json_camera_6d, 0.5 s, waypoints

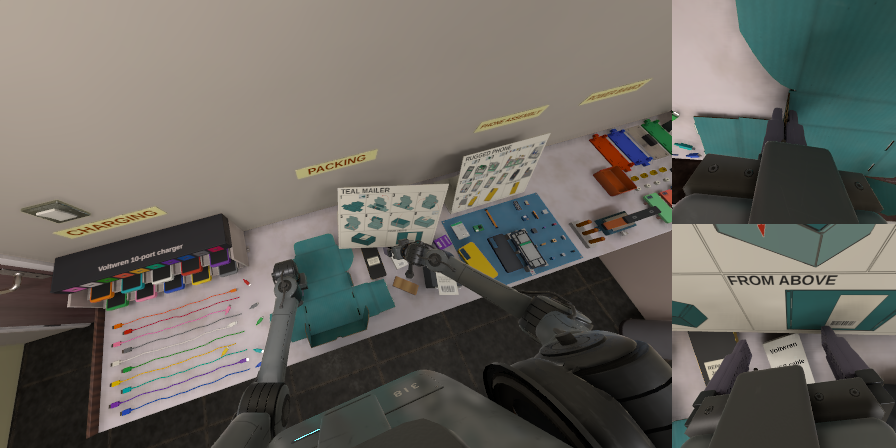R 267 106 983, -8 0 100, 97 -21 8, 94. L -149 280 918, 9 58 81, 97 -22 6, 7. Base. Head -20 69. Camera 1847, 0 -36 -93
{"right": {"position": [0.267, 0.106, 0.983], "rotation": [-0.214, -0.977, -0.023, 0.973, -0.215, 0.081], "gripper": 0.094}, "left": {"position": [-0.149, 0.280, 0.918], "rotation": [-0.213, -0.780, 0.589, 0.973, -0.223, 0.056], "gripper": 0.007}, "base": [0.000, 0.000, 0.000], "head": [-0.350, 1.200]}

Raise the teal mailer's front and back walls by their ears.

{"right": {"position": [0.258, 0.073, 0.996], "rotation": [-0.195, -0.981, -0.012, 0.978, -0.195, 0.079], "gripper": 0.094}, "left": {"position": [-0.149, 0.281, 0.918], "rotation": [-0.194, -0.780, 0.595, 0.978, -0.204, 0.051], "gripper": 0.000}, "base": [0.000, 0.000, 0.000], "head": [-0.351, 1.200]}
